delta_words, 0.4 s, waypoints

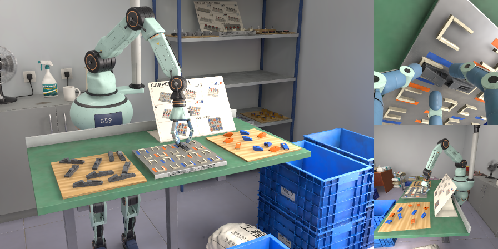R -33 557 1597, 3 97 -22, 47 -21 -86, 40, tips 0 -28 147, 24 14 147, -24 13 147. Base. Camera 603, 0 29 96, 100 1 0

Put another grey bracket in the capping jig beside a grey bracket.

R left 1 up 18 open 1t500500500i501500499m500500500 B500500500
